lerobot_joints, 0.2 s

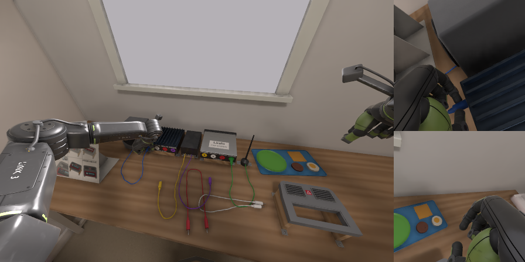R joints 136 65 -110 117 -107 95 -88, 462 -342 1034, 17 4 -99, 71 -70 10, 10, tips 17 29 107, 17 65 108, 6 43 74, -10 40 66, -22 39 59. L joints 93 48 -112 90 -119 89 -37, 537 370 758, 19 -4 -98, 3 -100 5, 2, tips 15 -33 107, 18 -56 110, 7 -45 63, -10 -43 56, -22 -41 51. Torso joints 291. Base. Head 11 38. Camera 106 17 1273, 77 15 -61, 19 -98 0
{"right_j1.pos": 135.5, "right_j2.pos": 65.1, "right_j3.pos": -110.4, "right_j4.pos": 117.3, "right_j5.pos": -107.1, "right_j6.pos": 95.0, "right_j7.pos": -88.1, "right_grip.pos": 10, "right_thumb_x.pos": 17.2, "right_thumb_y.pos": 29.3, "right_thumb_z.pos": 106.6, "right_index_x.pos": 17.5, "right_index_y.pos": 64.9, "right_index_z.pos": 107.9, "right_middle_x.pos": 6.4, "right_middle_y.pos": 43.3, "right_middle_z.pos": 73.7, "right_ring_x.pos": -10.1, "right_ring_y.pos": 40.1, "right_ring_z.pos": 65.9, "right_little_x.pos": -21.7, "right_little_y.pos": 38.9, "right_little_z.pos": 59.2, "left_j1.pos": 92.7, "left_j2.pos": 47.6, "left_j3.pos": -112.2, "left_j4.pos": 89.7, "left_j5.pos": -118.7, "left_j6.pos": 88.7, "left_j7.pos": -36.9, "left_grip.pos": 2, "left_thumb_x.pos": 15.2, "left_thumb_y.pos": -33.1, "left_thumb_z.pos": 107.2, "left_index_x.pos": 18.3, "left_index_y.pos": -55.9, "left_index_z.pos": 109.8, "left_middle_x.pos": 6.5, "left_middle_y.pos": -45.0, "left_middle_z.pos": 62.6, "left_ring_x.pos": -10.4, "left_ring_y.pos": -42.6, "left_ring_z.pos": 55.7, "left_little_x.pos": -21.8, "left_little_y.pos": -41.5, "left_little_z.pos": 50.7, "t1.pos": 291.4, "forward.pos": 0.0, "left.pos": 0.0, "turn_left.pos": 0.0, "pan.pos": 11.2, "tilt.pos": 37.9}

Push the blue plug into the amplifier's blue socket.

{"right_j1.pos": 135.5, "right_j2.pos": 65.1, "right_j3.pos": -110.4, "right_j4.pos": 117.3, "right_j5.pos": -107.1, "right_j6.pos": 95.0, "right_j7.pos": -88.1, "right_grip.pos": 10, "right_thumb_x.pos": 17.2, "right_thumb_y.pos": 29.2, "right_thumb_z.pos": 106.6, "right_index_x.pos": 17.4, "right_index_y.pos": 64.3, "right_index_z.pos": 108.3, "right_middle_x.pos": 6.3, "right_middle_y.pos": 43.4, "right_middle_z.pos": 73.3, "right_ring_x.pos": -10.1, "right_ring_y.pos": 40.1, "right_ring_z.pos": 65.8, "right_little_x.pos": -21.2, "right_little_y.pos": 39.2, "right_little_z.pos": 59.4, "left_j1.pos": 92.6, "left_j2.pos": 47.6, "left_j3.pos": -112.2, "left_j4.pos": 89.7, "left_j5.pos": -118.7, "left_j6.pos": 88.6, "left_j7.pos": -37.0, "left_grip.pos": 9, "left_thumb_x.pos": 16.2, "left_thumb_y.pos": -27.1, "left_thumb_z.pos": 106.6, "left_index_x.pos": 17.8, "left_index_y.pos": -62.9, "left_index_z.pos": 108.2, "left_middle_x.pos": 6.5, "left_middle_y.pos": -44.5, "left_middle_z.pos": 64.2, "left_ring_x.pos": -10.5, "left_ring_y.pos": -42.3, "left_ring_z.pos": 56.6, "left_little_x.pos": -21.6, "left_little_y.pos": -41.0, "left_little_z.pos": 51.7, "t1.pos": 291.4, "forward.pos": 0.0, "left.pos": -0.1, "turn_left.pos": 0.0, "pan.pos": 11.2, "tilt.pos": 37.9}
